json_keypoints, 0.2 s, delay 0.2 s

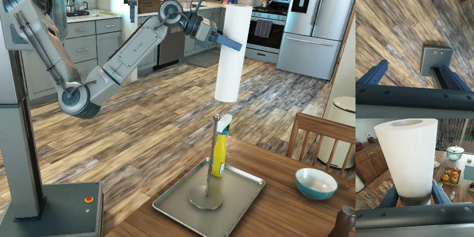R 716 -529 544, 92 -23 -32, -24 -97 -1, 60. L 451 379 469, 0 0 -100, 0 -100 0, 110. Camera 380 -1378 728, 18 88 -44, 98 -17 6
{"right": {"points": [605.6, -502.1, 583.1, 725.5, -490.8, 544.7, 706.2, -567.9, 544.2]}, "left": {"points": [451.8, 378.7, 589.3, 451.4, 313.6, 469.4, 451.4, 443.6, 469.3]}}

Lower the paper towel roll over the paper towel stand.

{"right": {"points": [568.5, -546.9, 566.6, 688.0, -537.7, 528.8, 670.1, -610.5, 528.6]}, "left": {"points": [449.7, 377.3, 590.5, 449.6, 312.3, 470.5, 449.6, 442.3, 470.5]}}
